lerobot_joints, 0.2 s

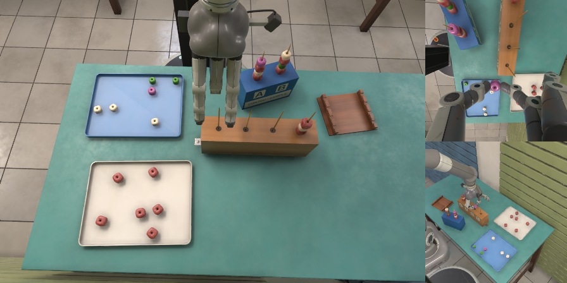R joints -39 12 -22 125 -7 47 -7, 469 139 1052, 6 0 -100, 99 15 6, 17, tips 0 -23 175, 30 105 172, 0 17 177, -30 99 175. Torso joints 828. Base. Camera 797 184 1512, -36 -5 -93, -17 98 1
{"j1.pos": -39.2, "j2.pos": 12.3, "j3.pos": -21.7, "j4.pos": 124.7, "j5.pos": -6.6, "j6.pos": 47.5, "j7.pos": -7.0, "grip.pos": 11, "thumb_x.pos": 0.0, "thumb_y.pos": -23.2, "thumb_z.pos": 175.0, "index_x.pos": 30.3, "index_y.pos": 105.5, "index_z.pos": 171.9, "middle_x.pos": 0.0, "middle_y.pos": 17.0, "middle_z.pos": 177.0, "ring_x.pos": -30.3, "ring_y.pos": 99.3, "ring_z.pos": 174.9, "t1.pos": 827.7, "forward.pos": 0.0, "left.pos": 0.0, "turn_left.pos": 0.0}

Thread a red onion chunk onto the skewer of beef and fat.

{"j1.pos": -42.7, "j2.pos": 12.9, "j3.pos": -19.9, "j4.pos": 119.8, "j5.pos": -9.0, "j6.pos": 52.7, "j7.pos": -2.4, "grip.pos": 2, "thumb_x.pos": 0.0, "thumb_y.pos": -16.5, "thumb_z.pos": 173.0, "index_x.pos": 30.3, "index_y.pos": 108.7, "index_z.pos": 169.7, "middle_x.pos": 0.0, "middle_y.pos": 6.8, "middle_z.pos": 173.2, "ring_x.pos": -30.3, "ring_y.pos": 99.1, "ring_z.pos": 175.1, "t1.pos": 827.7, "forward.pos": 0.1, "left.pos": 0.0, "turn_left.pos": 0.0}
